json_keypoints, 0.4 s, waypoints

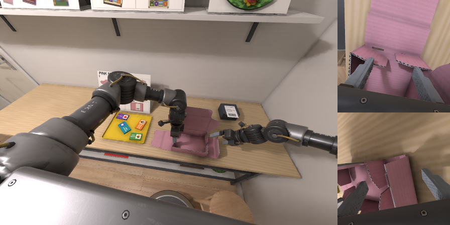R 514 -221 70, 22 52 -83, 0 -85 -53, 100. L 487 45 76, 1 0 -100, 100 1 1, 72. Base. Head 11 49. Camera 125 15 701, 65 13 -75, 19 -98 0
{"right": {"points": [487.8, -283.6, 168.7, 513.8, -170.3, 101.5, 514.1, -272.4, 37.5]}, "left": {"points": [486.0, 44.8, 195.6, 532.8, 45.6, 75.9, 440.5, 44.2, 75.4]}, "base": [0.0, 0.0, 0.000], "head": [0.196, 0.850]}

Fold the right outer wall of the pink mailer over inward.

{"right": {"points": [489.9, -247.1, 145.4, 514.4, -133.6, 78.1, 514.7, -235.6, 14.0]}, "left": {"points": [485.3, 46.5, 183.7, 532.1, 47.2, 63.6, 438.3, 46.3, 63.7]}}
